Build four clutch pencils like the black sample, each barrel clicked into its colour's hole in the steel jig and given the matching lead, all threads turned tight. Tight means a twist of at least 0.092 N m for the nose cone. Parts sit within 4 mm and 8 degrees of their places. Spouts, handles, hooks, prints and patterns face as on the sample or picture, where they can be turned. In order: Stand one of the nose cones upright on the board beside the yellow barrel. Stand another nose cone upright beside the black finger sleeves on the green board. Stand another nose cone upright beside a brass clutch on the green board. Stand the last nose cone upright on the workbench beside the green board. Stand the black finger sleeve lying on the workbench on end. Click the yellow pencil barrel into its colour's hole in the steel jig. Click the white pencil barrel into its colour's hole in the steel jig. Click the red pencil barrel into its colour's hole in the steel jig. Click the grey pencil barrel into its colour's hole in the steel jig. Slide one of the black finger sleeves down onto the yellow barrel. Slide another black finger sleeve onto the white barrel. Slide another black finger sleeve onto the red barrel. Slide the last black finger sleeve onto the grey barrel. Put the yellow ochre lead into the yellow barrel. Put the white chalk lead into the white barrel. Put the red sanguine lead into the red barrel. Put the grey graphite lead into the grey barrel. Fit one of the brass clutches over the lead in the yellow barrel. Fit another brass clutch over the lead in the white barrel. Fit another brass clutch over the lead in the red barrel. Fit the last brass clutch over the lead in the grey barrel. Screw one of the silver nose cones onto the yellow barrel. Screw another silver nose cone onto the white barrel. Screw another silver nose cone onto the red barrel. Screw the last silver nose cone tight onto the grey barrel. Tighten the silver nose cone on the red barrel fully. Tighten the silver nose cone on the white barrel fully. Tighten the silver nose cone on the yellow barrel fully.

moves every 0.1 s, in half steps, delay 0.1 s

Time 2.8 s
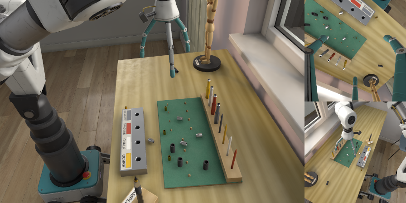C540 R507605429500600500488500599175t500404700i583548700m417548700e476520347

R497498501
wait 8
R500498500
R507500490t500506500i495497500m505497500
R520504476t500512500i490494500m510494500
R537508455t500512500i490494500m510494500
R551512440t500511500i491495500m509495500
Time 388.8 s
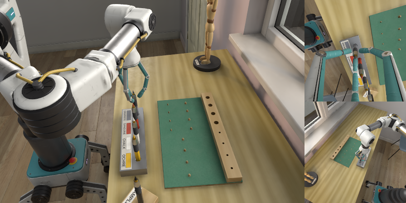C540 R475637419500600500587500450026t500481699i517510699m483510700e447570336

R497498501500344500500t500503499i495497498m505497498
R496498503500342500500t500501500i499500500m501499500
R496498503500342500500t500503500i495498499m505497499
R496498503500350500500t500507498i491495497m509495497e498496499
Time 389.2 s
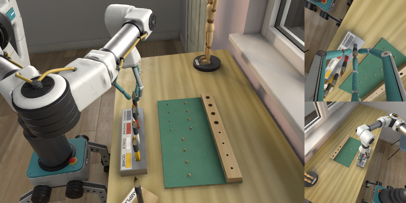C540 R475637419500600500593500536020t500482699i514508699m486508699e446570336

R497498501498392499500t500503501i498498501m503499501
R497498501498440499500t500502501i503501501m498502501
Rt500502500i497498499m504499499
Rt500508496i488493495m512493495
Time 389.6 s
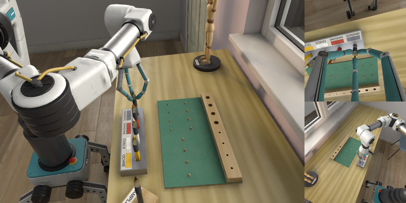C540 R474637419500600500559500581016t500486700i513507699m488507699e447569336

Rt500514494i480489492m520488492
R499496502m518489493
Rt500513496i482490493
hold
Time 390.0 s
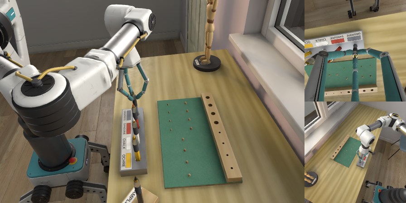C540 R475637419500600500558500582011t500488698i510506698m490506699e447569336

hold
R497496501500508500500
R497496501500546500500t500513496i481489492m519489492
R496498503500590500500
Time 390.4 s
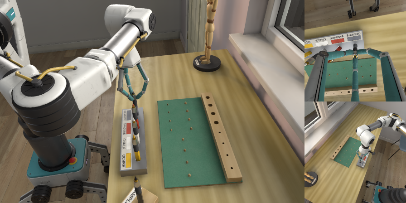C540 R475637419500600500560500580011t500488698i511506698m490506699e447569336

R496498503500624500500
R496498503500640500500e497502496
R497498501500644500500
R499498502500646500500
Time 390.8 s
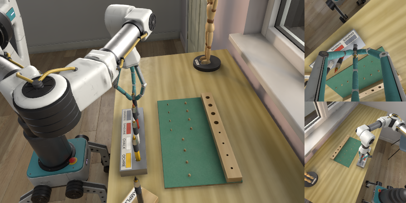C540 R475637419500600500597500525010t500488698i511505698m490506699e447569336

R499498502501646498500
R498498504501646498500
R496496503501646498500t500514495i480490492m518488492e495500496
R496496503500646500500
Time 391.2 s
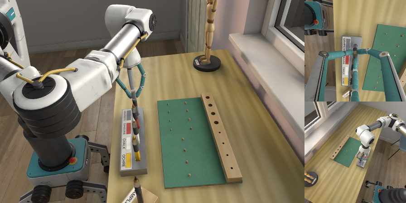C540 R475637419500600500584500446010t500488698i511505698m490506699e447570336

R497498501500646500500
R497498501500648500500
R499498502500648500500e497500496
R499498502500646500500
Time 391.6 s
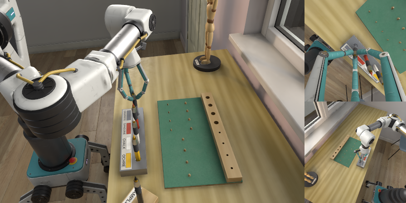C540 R474637419500600500517500401010t500488698i510506698m490505699e446570336

R498498504498646499500
R498498504498642499500
R498498504498620499500
R497498501501592498500i482488491m520489491
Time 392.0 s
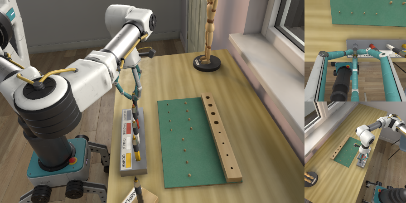C540 R475637420500600500440499420010t500488698i510506698m490505699e447571336

R497498501501572498500
R497498501500564500500
R497498501500560500500
R499498502500558500500e497496496
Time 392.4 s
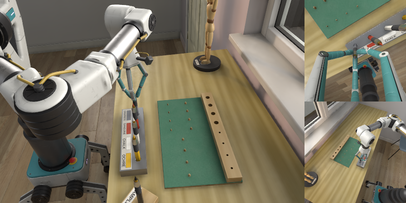C540 R475637420500600500412500453010t500488698i510505698m490506699e447571336

R499498502500558500500
R499498502500558500500
R497498501500560500500
R497498501498560499500t500513496i480490492m519487492
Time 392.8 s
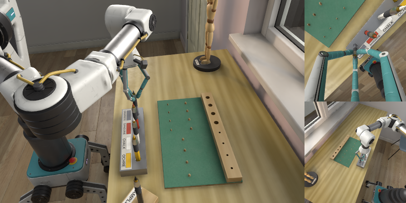C540 R475637420500600500401500484010t500488698i511505698m490506699e447571336

R497498501498560499500
R499498502500558500500
R499498502500558500500
R499498502500558500500
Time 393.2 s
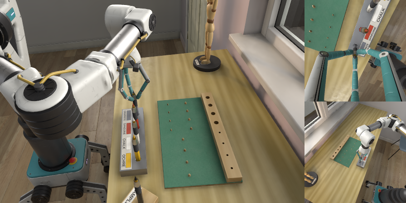C540 R475637420500600500402500518010t500487699i510505698m490505699e447571336

R497498501500558500500
R497498501500558500500
R497498501500560500500
R497498501498560499500
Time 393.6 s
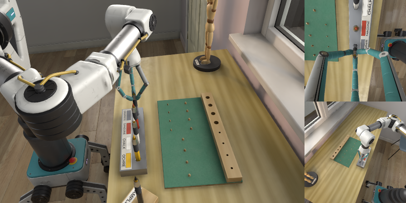C540 R475637419500600500413500549011t500487699i511504698m491505699e447572336

R499498502498560499500t500514495m517487491e497496496
R498498504500556500500
R498498504501546498500
R497498501500492500500i477493491m515485492
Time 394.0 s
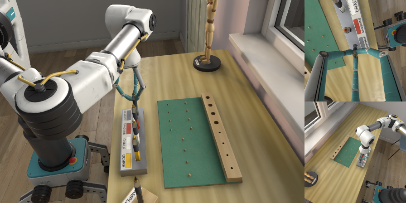C540 R475637420500600500434500575011t500487699i512503699m492506698e447571336

hold
Ri476494491m514483492
hold
hold
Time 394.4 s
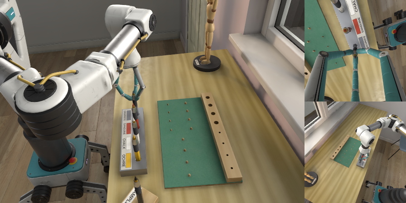C540 R475637419500600500429500570011t500487699i511504699m491505699e447571336

Rt500510497i483495494m512488494
Rt500504499i494498498m504496498
Rt500499500i501500500m500501500
Rt500499500m499501500
Rt500498500i502501500m499501500
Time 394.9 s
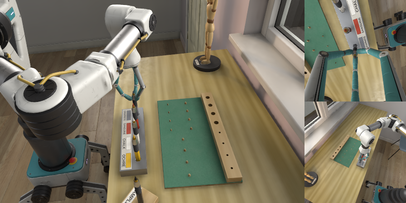C540 R475637419500600500429500570014t500486699i513504699m490507699e447571336

Rt500498500m498500500
Rt500495500i504503500m494503500
Ri504504500m494503500
Ri503504500
hold
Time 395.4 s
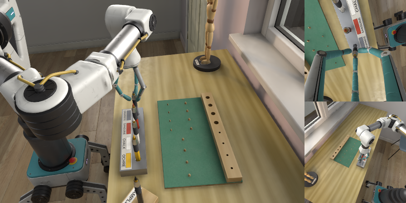C540 R475637419500600500429500570025t500480699i517508699m484510699e447571336

hold
Rm499500500
R497494501t500497500i503502500m497502500
R497478501
R499458502
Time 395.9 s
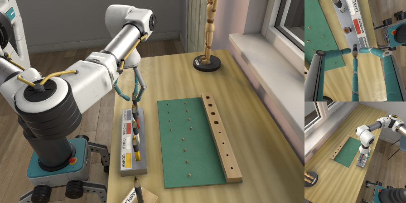C540 R475636419500600500429500570032t500478699i520511699m481511699e447571336

R498436504500488500500
R498426504500470500500
R496436503500440500500
R497454501500414500500
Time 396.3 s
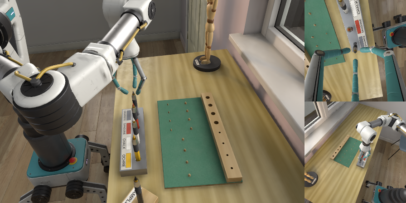C540 R475626419500600500419500559033t500477699i521511699m480512699e447567337

R497472501500396500500
R499484502500390500500
R496488503500388500500
R496492503500386500500e497496496
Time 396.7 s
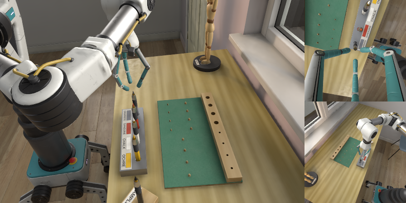C540 R475623419500600500400500503033t500477699i521511699m480512699e448566337

R496492503500386500500
R497494501500386500500
R497494501500386500500
R499496502500386500500
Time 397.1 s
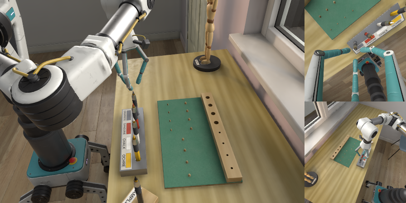C540 R474622419500600500418500442033t500477699i521511699m480512699e448566337

R498496504500384500500
R498496504500384500500
R497496501500386500500
R497496501500386500500e497498496
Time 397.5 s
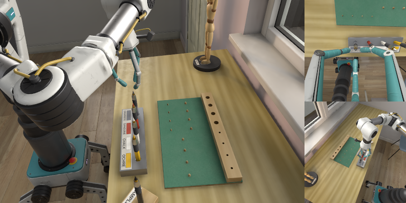C540 R475621420500600500470500404033t500477699i521511699m480512699e448567337

R497496501500386500500
R497496501500386500500
R497496501500388500500
R497496501500394500500
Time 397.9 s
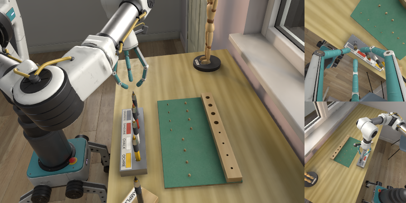C540 R475621419500600500534500406033t500477699i521511699m480512699e448566337

R496496503500412500500
R498496504500432500500
R498496504500458500500
hold
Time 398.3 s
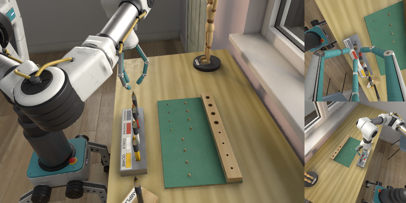C540 R475621419500600500570500429033t500477699i521511699m480512699e448567338

hold
R497498501
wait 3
Rt500499501i500501501m499500501
Rt500489503i509506503m490505503
Rt500466506i529517506m470517506
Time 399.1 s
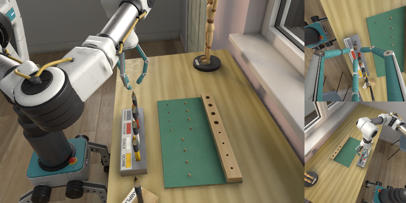C540 R475621419500600500572500431035t500476700i521512700m479512700e448567337

Rt500446503i549528503m451528503
Rt500445498i552530497m449530497
Rt500461494i535520494m465520494
hold
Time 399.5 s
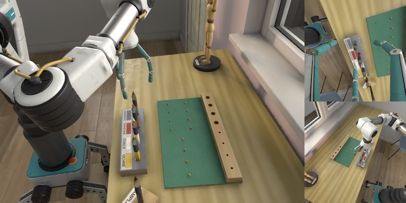C540 R475621419500600500572500431157t500416703i574543703m426543703e448567337

Rt500493498
hold
Rt500503500i498499500m502499500
Rt500510500i493496500m507496500
Rt500512500i490494500m510494500
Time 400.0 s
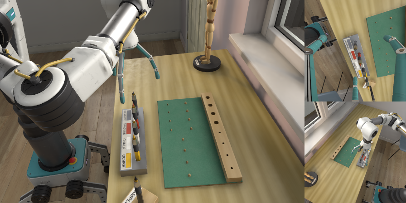C540 R475621419500600500572500431175t500406699i582547700m418547700e448567337

Rt500512500i490494500m510494500
Rt500512500i490495500m509495500
Rt500512500i490495500m510495500
Rt500512500i490495500m509495500
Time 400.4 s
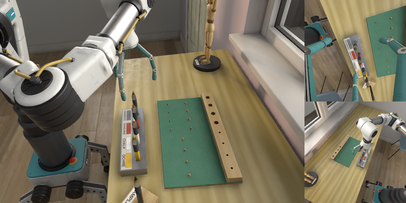C540 R475621419500600500572500431144t500423700i568539700m431540700e448567337

Rt500512500i491494500m509494500
Rt500512500i491494500m509494500
Rt500512500i491494500m510494500
Rt500512500i490494500m510495500
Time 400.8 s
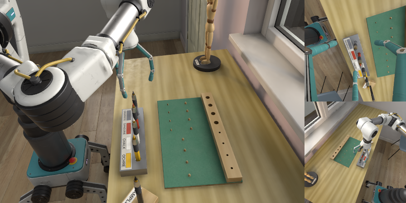C540 R475621419500600500572500431115t500438700i556532700m443533700e448567337

Rt500512500i490494500m510495500
Rt500512500i490494500m510494500
Rt500512493i490494500m510494500
Rt500512483i490494495m510494498
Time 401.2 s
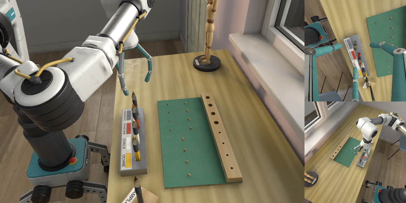C540 R475621419500600500572500431086t500454699i544525700m455526700e448567337

Rt500512473i489494485m510494487
Rt500512476i490494475m510494478
Rt500511485i490495473m510494471
Rt500510495i491495483m509495480
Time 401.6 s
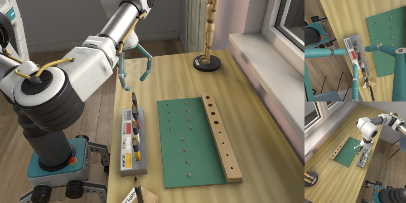C540 R475621419500600500572500431051t500471670i529516680m470517683e448567337

Ri491495493m509495490
Rt500503499i500500498m501500497
Rt500507497i494497497m506496497
Rt500501500i497499500m503498500
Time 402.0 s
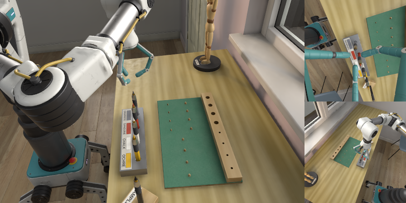C540 R475621419500600500572500431034t500479667i521512668m478513667e448567337

R499500502t500503498i494496498m506497498
Rt500497501i500500501m500500501
Rt500498501i501500501m500500501
R496500503
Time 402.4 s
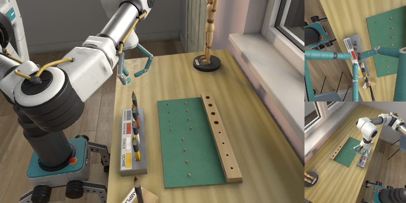C540 R475621419500600500572500431026t500481666i517510666m483510666e448567337

hold
R496500503
hold
R497500501
hold
R497500501
hold
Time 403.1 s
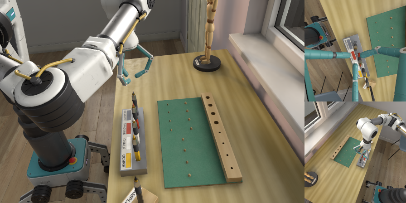C540 R475622419500600500572500431028t500480667i518510668m482510667e448567337

hold
R499500502
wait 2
R496500503
R496500503
hold
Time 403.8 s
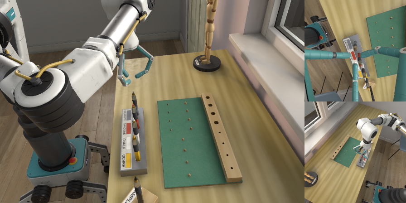C540 R475622419500600500572500431028t500480667i518510668m482510667e448568337

hold
R497500501
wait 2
R499500502
hold
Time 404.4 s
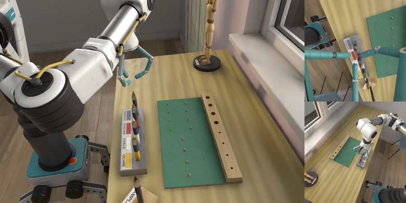C540 R475623419500600500572500431028t500480667i518510668m482510667e448568337

R498500504
R496500503
hold
R497500501
hold
R499500502
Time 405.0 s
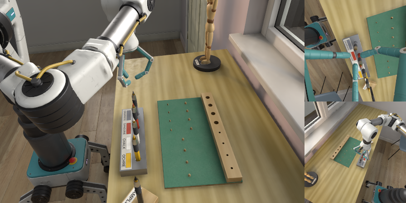C540 R475623419500600500572500431028t500480667i518510668m482510667e448568337

hold
hold
R496500503
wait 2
R499502502501500498500
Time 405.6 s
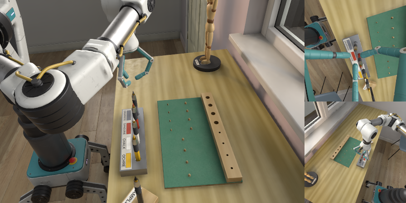C540 R474624420500600500572500431028t500480667i518510668m482510667e448568337

R499510502
R497520501
R497528501e493508492
R497532501e493508492
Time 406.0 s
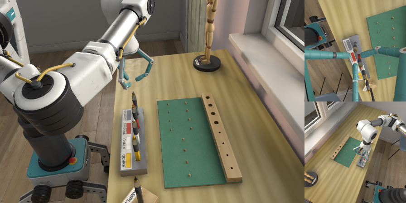C540 R475627420500600500572500431028t500480667i518510668m482510667e447569337

R497532501
R498532504
R497532501
R497534501
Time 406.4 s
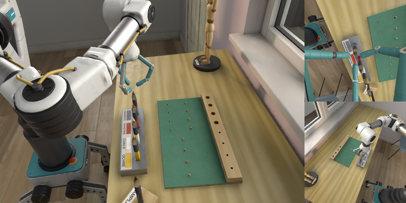C540 R475632420500600500572500431028t500480667i518510668m482510667e447571336

R497534501
R499532502
R499532502
R496532503
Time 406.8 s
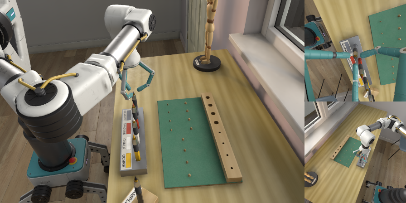C540 R475638419500600500572500431028t500480667i518510668m482510667e446574336

R496532503
R497532501
R497522501
hold
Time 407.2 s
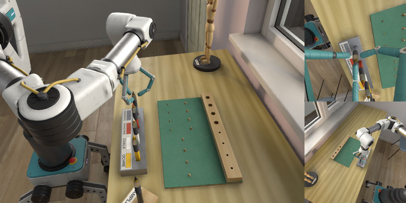C540 R474644419500600500572500431028t500480667i518510668m482510667e446576336

hold
Rt500503500i497499500m502499500
Rt500505500i495497500m504498500
Rt500505500m504498500
Rt500505500i496497500m504498500
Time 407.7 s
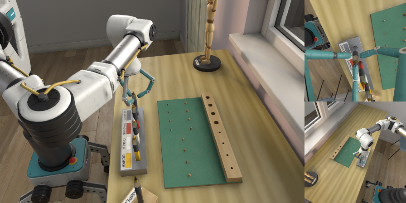C540 R475644419500600500572500431021t500483667i515509668m485509667e446576336

Rt500505500i496497500m504497500
Rt500505500i495497500m504497500
Rt500505500i499500500m499500500
Rt500504497i494497496m506497496
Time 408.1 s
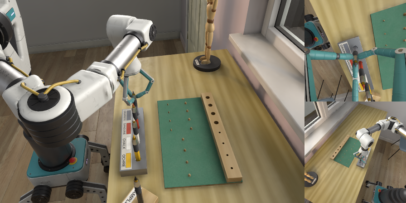C540 R475644419500600500572500431013t500488668i511506668m487507668e446576336

Rt500509493i488494492m512494492
Ri488493492m513493492
Rt500507495m512494493
Rm512494494
hold
Rt500507496
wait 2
R499498502500512500500
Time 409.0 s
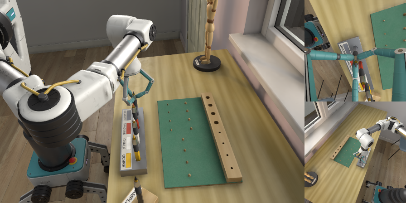C540 R475644419500600500572500431011t500490666i511506667m488507667e446576336

R499498502500524500500
R499498502500536500500
R497500501500540500500
R496500503500540500500
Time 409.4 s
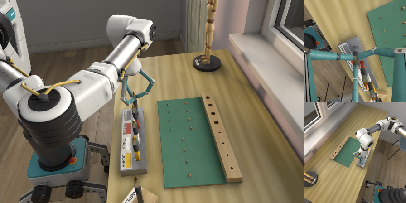C540 R475644419500600500560500420011t500490666i511505667m488508667e446577336

R496500503500540500500i487496493
R496500503500540500500
R497500501500540500500t500508496i485496492m512491493
R497500501500540500500t500509495i483496491m513490492
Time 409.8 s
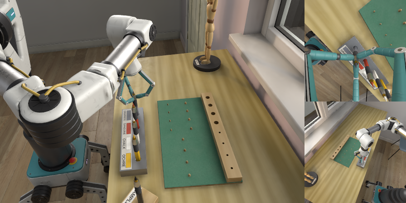C540 R475644420501600500540500408011t500490666i512504667m489509667e446577336

R497500501500538500500t500510494i481496490m514489490
R497500501500532500500
R497500501500524500500m514488490
R496500503500518500500
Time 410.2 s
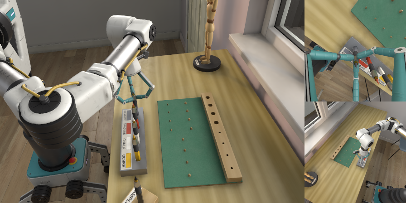C540 R475644419501600500522500403011t500490666i512504667m489509666e446578336

R496500503500514500500
R496500503499514502500i481497490
R497500501499514502500
R497500501502514501500
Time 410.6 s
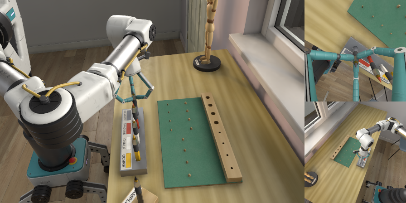C540 R475644420500600500514500401011t500490666i512504666m489509666e446578336

R497498501502514501500i480498490m514487491
R497498501500514500500
R497500501500514500500e497494496
R497500501500514500500
